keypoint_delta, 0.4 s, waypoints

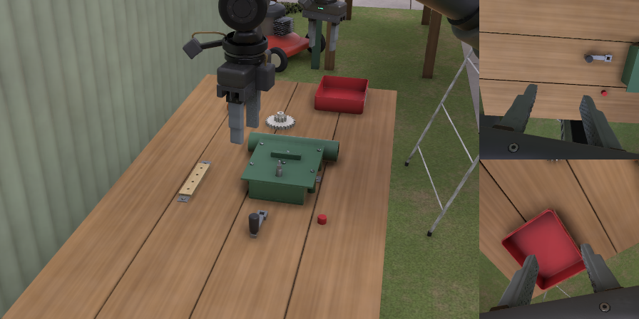R 226 536 1601, -1 100 0, -82 -1 57, 54. L 4 435 875, -1 100 0, 41 0 91, 54. Base. Camera 721, -1 49 87, 100 1 0

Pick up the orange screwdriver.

R492503502502500499502501499 L492504501502499500502499500 B587504549
